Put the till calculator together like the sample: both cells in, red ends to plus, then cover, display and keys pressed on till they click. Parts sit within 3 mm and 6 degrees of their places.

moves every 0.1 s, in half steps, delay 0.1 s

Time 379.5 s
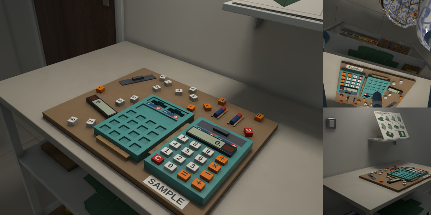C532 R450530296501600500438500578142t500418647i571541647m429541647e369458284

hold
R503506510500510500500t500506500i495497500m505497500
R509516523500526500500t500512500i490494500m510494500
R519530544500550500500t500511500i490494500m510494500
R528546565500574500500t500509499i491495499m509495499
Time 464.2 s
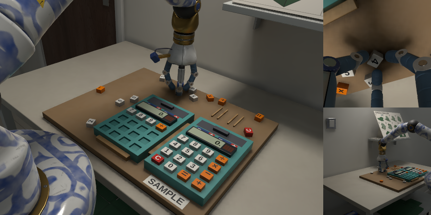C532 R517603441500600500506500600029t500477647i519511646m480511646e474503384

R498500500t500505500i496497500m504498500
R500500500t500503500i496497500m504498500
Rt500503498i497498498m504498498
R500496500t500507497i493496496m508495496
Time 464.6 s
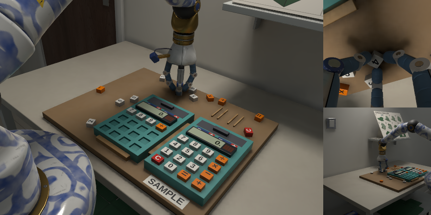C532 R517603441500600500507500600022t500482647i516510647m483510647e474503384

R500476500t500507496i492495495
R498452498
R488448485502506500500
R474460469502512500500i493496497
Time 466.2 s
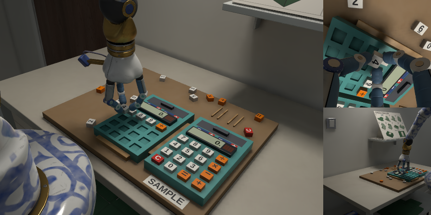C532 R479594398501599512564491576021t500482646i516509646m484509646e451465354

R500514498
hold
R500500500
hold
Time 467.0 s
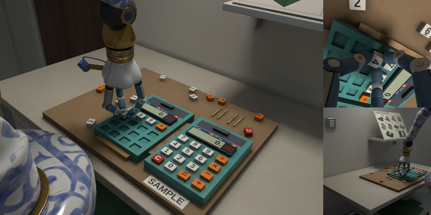C532 R479596398501599510565492576021t500482646i516509646m484509646e451466356

R500506500498500500500
R500504498496500500500
R500502498494500499500
R500502502490500499500
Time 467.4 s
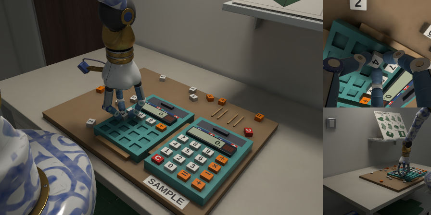C532 R479598398501600507564494576021t500482646i516509646m484509646e450467358

R500502504486500500500
R502502504488500501500
hold
hold
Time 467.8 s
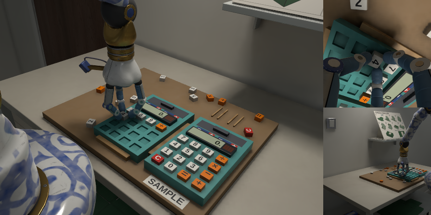C532 R479598398501600499564500576020t500482646i516509646m484509646e448469362

hold
R500500500t500505498i495497498m506496497
R500502500t500502499i498499499m502499499
Rt500499500i501500500m499500500
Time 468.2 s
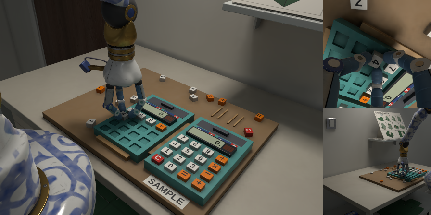C532 R479598398501600499564500576021t500482647i516510646m484509646e448470362

Rt500499500i501501500m499501500
R500498500t500498500i502501500m498501500
R500494500t500497500i502501500m498501500
R500484500
R500478496t500498500
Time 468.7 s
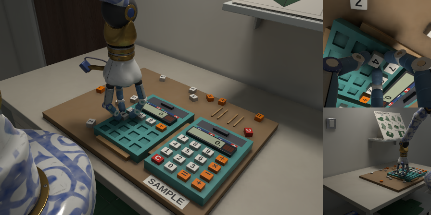C532 R479598398501600499564500576026t500480647i518511646m482511647e448469362

R504484479
R508494463502500502500
R509506471
R505516489
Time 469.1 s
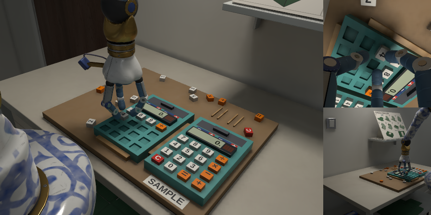C532 R480595394500600500564500577028t500478647i519511646m481511647e449467357

R500524500
R500520500e500512518
R500494496i503502502
R500470496i503502504
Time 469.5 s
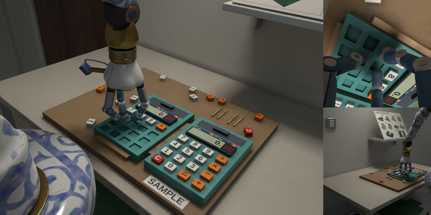C532 R480597393500600501564499576027t500478647i517510644m481511647e450467359

R500470498
Ri500500501
Ri499500499
hold
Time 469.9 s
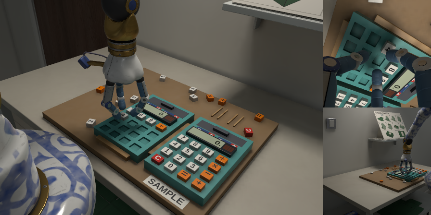C532 R480593392500600500564500577029t500478647i520512648m481511647e448465355

R502498502500498500500
R509498509500484502500
R520498518500466502500
R538498530500438500500
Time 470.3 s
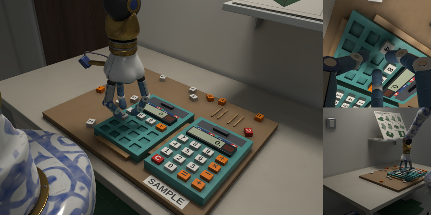C532 R481593393500600500560500580029t500478647i519512646m481511647e449466356

R549500540500416500500
R554500544500406500500
R556500544500404500500
R556500544500404500500
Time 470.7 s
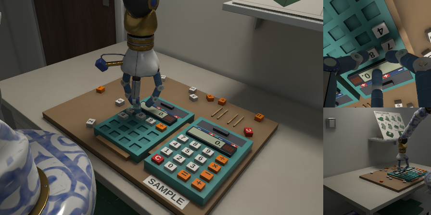C532 R491593401500600500507501600029t500478647i519512646m481511647e457469359

R556500546500404500500e545526519
R556500546502404500500e544528517
R554500546502404500500
R554500544502404500500
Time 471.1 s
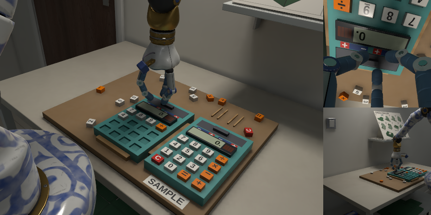C532 R503592412500600499439501579029t500478647i519512646m481511647e467475364

R556500544500402500500
R554500546500404500500
R554502546502404500500
R556502546502402502500
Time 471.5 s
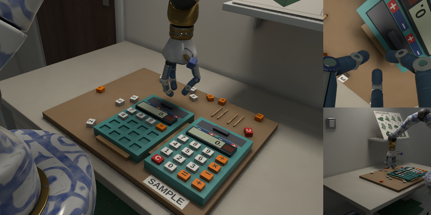C532 R515592422500600499402500518029t500478647i519512646m481511647e479483366

R551502542500408500500
R540512533502428500500
R525522521502454500500
R513518509502478500500
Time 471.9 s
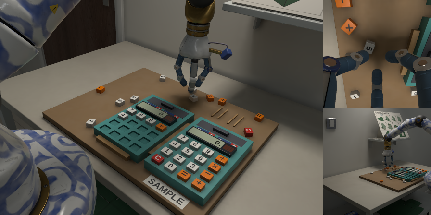C532 R526594431500600499411500454029t500478647i519512646m481511647e489494368

R502506504
hold
R500498500500500498500
hold
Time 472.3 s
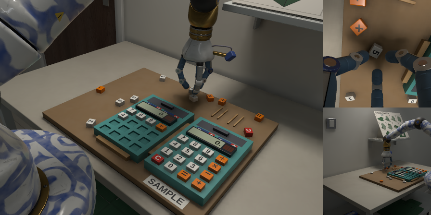C532 R527596432500600500416500445029t500478647i519512646m481511647e491497369

R500502500500500500500
R500518500
R500534500500502500500
R500534500e499514512
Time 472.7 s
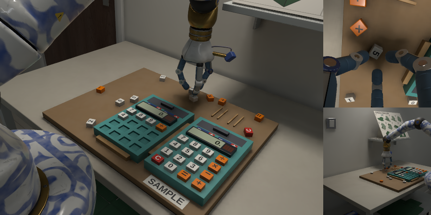C532 R527597432500600500417500445029t500478647i519512646m481511647e491498369

R500524500
R500512500
hold
hold
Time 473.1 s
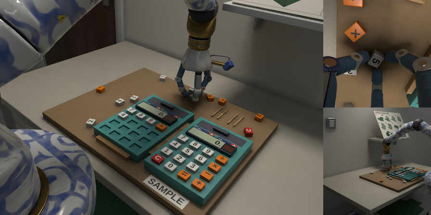C532 R527603432500600500416500445029t500478647i519512646m481511647e492500371

hold
R500498498t500505500i496497500m505497500
hold
Rt500505500
Rt500501499i499499499m502499499
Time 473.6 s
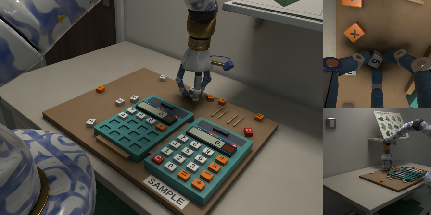C532 R527603432501600500416500446023t500481647i517510647m484509647e492500371

Rt500504498i495497498m506497497
R500496498t500507497i491495496m509495495
R500474498t500507497
R500454498500502500500
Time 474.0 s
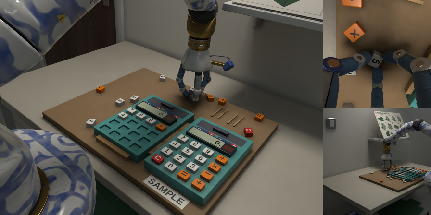C532 R527603432501600500416500446021t500482647i516509646m485509646e491500371

R491452493500516500500
R482460484502534500500
R468478470502562500500
R457492459502584502500
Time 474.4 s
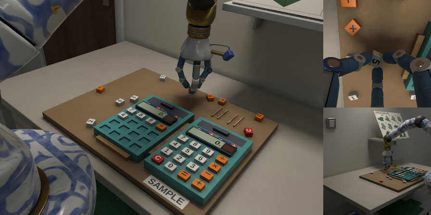C532 R526593430501600501410501457020t500482646i516509646m485509646e488492368

R450498456504594502500
R450498454504596502500
R450498454502596504500
R452500455503596506500e450466490
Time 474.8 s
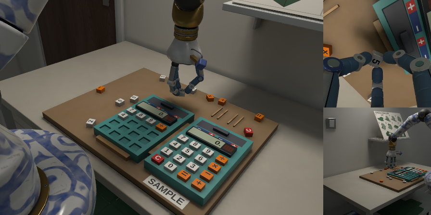C532 R515592421501600504403500523020t500482646i516509646m485509646e479481364

R452500455503596506500
R450498456503596506500
R450498456503596506500m507494497
R450500456503596506500
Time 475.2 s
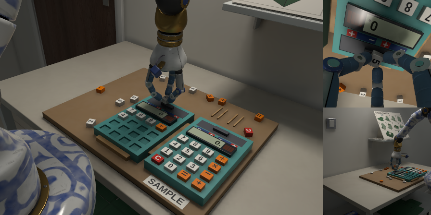C532 R505592411500600506443495582020t500482646i516509646m485509646e469474361

R450500456503594508500
R450500454503596510500
R452498453503596510500
R453500457503592510500
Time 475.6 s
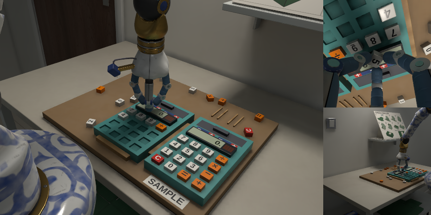C532 R494593401500600509512491599020t500482646i516510646m485509647e460468356

R464502466503570508500
R477506477501546506500
R489514489498524502500
R498520496
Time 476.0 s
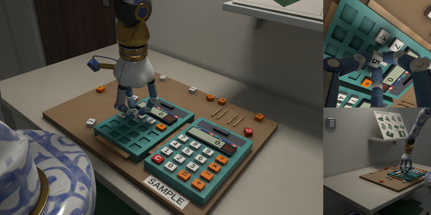C532 R486593394500599511559491580020t500482646i516509646m485509647e454464351

R500514500
hold
hold
R500502500502502502500
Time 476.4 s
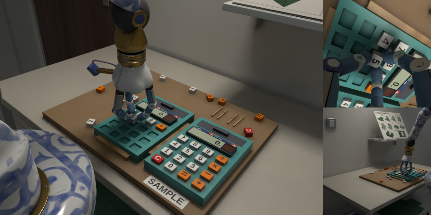C532 R486596393500599511565492576020t500482646i516509646m485509647e455466354

R502504498504506502500
R502506498
R500506498
R500504498498500500500
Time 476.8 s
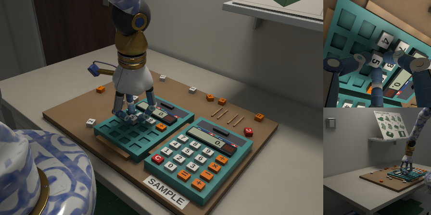C532 R486597393500599512567491574020t500482646i516509646m485509647e456466353

R500502498494500501500
R500502502488500501500e481510526
R501504506486500502500
R500502504490500499500
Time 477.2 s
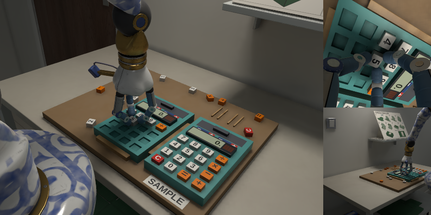C532 R486598392499600508567495574020t500482646i516509646m485509647e455467356

R500500500
hold
hold
R500502500t500505498i495496497m506497497
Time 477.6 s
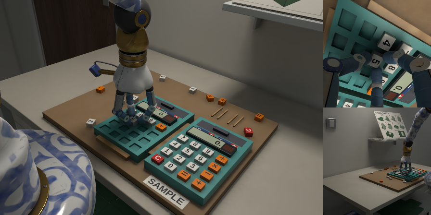C532 R486598393500600503567498574020t500482646i516509646m485508647e453468359

Rt500502499i498499499m502499499
Rt500499500i501500500m499500500
Rt500499500i501501500m499500500
R500498500t500498500i501501500m498501500
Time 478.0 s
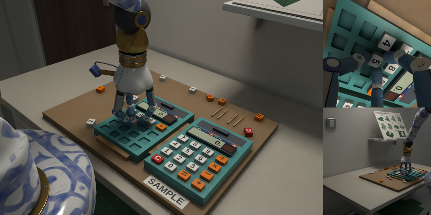C532 R486598393500600503567498574022t500481646i517510646m484509647e453468359

R500494500t500497500i502501500m498501500
R500484500i502501500m498501500
R502478496m498501500
R503484477496500500500
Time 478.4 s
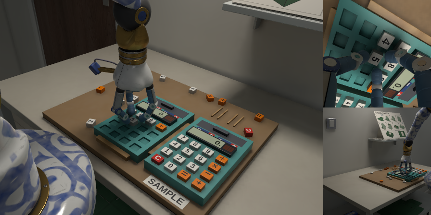C532 R486596393500600503567498575028t500478647i519511647m482510647e452468358

R508494463492500501500
R505508473
R503518490
R500522498
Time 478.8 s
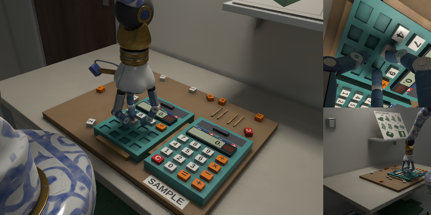C532 R487596387499600500567500575029t500478647i519511647m481511647e452466356

R500520500
R500494498
R500470498i502501504
R500472500i501500502
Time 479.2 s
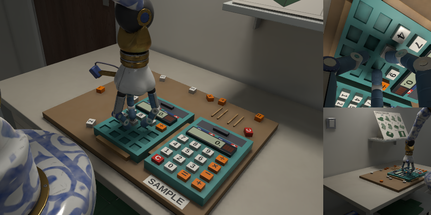C532 R487596387499600500567500575029t500478647i519511646m481511647e453467356

R500486500
Ri500500499
hold
R500500500500498500500
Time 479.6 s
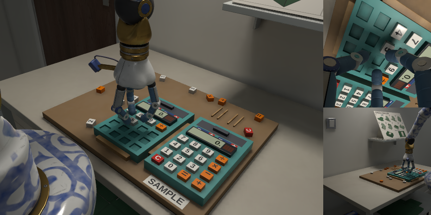C532 R487593387499600500567500575029t500478647i520511647m481511647e451465354

R495500511500486500500
R491498525500468500500
R483498542500442500500
R477500557500422500500
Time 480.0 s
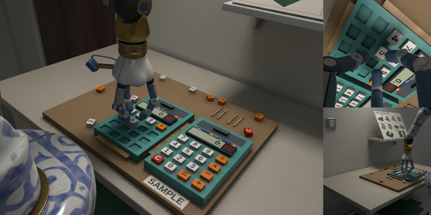C532 R485593391499600500553500585029t500478647i520511646m481511647e451465355

R474500566500412500500
R474500568500410500500
R474500568500412500500e501516524
R474500566500412502500e503518526
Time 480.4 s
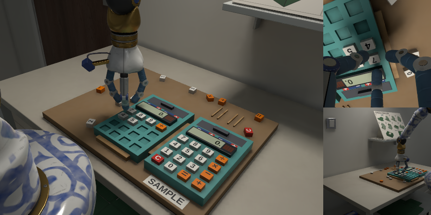C532 R480592405500600499489501599029t500478647i520511646m481511647e452468359

R472500566500410502500
R475502563502416502500
R482514549502436500500
R488524532502456500500
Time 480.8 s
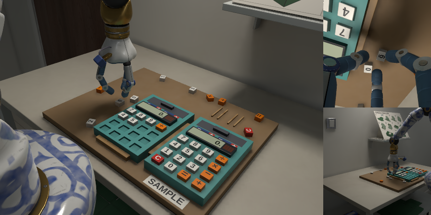C532 R474593419500600499431501573029t500478647i520511646m481511647e453472365

R494518515500478500500
hold
hold
hold
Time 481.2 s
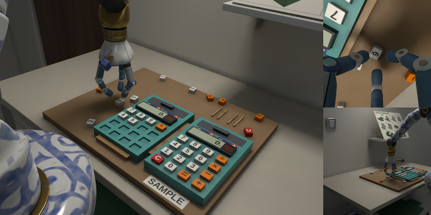C532 R472596422500600499421501562029t500478647i520511646m481511647e455476368

R500518502
R500534504
R500534504
R500522500502502500500
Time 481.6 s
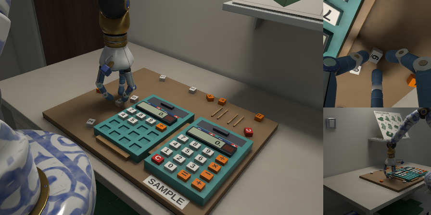C532 R472601423500600499422501562029t500478647i520511646m481511647e455477371

R500512498
hold
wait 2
Rt500505500i496498500m505497500
hold
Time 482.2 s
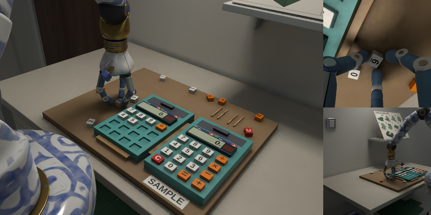C532 R472603423500600500422500563029t500478647i520511646m481511647e456479372

Rt500505500i496498500m505497499
Rt500501500i498499500m502499499
Rt500503498i496497498m506497497
Rt500507497i492495496m510495496
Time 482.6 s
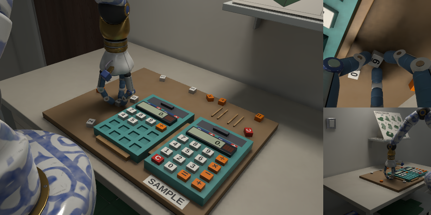C532 R472603423500600500422500563022t500481647i517510647m484509647e456479372

R500486500t500507497i491495496m509495496
R500462500
R503450494500508500500i491496496
R510454483500522500500
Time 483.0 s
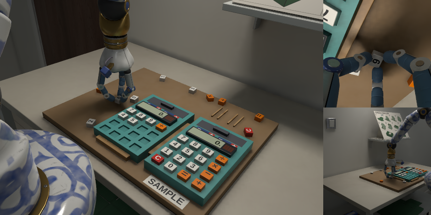C532 R472599423500600500422500563020t500482646i517509646m486509647e455477370

R518470466502542502500
R528486446506568501500
R537496435506582501500
R538498431504586503500e494480470
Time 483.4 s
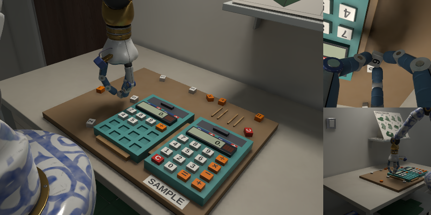C532 R476593415500600502446498584020t500482646i517509646m486509647e454471362

R536500431504588503500
R534500433506586503500m507494496
R538500433507586505500
R538500431505586507500
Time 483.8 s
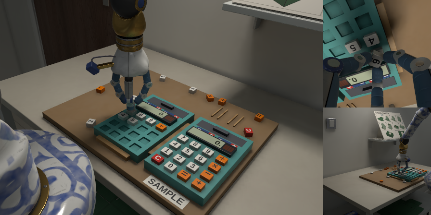C532 R485592401500600507509493599020t500482646i517509646m486509647e454467355

R531500442503574508500
R521502459502552504500
R513510476502532502500
R505518489
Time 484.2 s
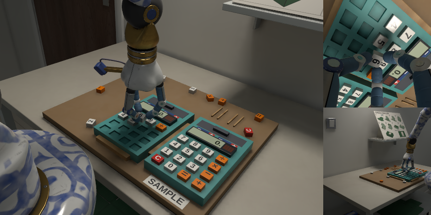C532 R492593389500599511560491580020t500482646i517509646m485508647e456464350

R502518498
hold
hold
R498500500
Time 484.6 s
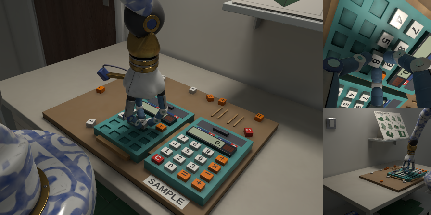C532 R492596387500599511565491576020t500482646i517509646m485508647e458465352

hold
R500502500500506502500
R502504498500516504500
R502504498500516504500
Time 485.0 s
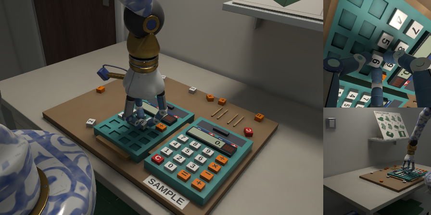C532 R492596387500599511567492574020t500482646i517509646m485508647e458465352

hold
R500502498
R500504500
R500504500498500500500
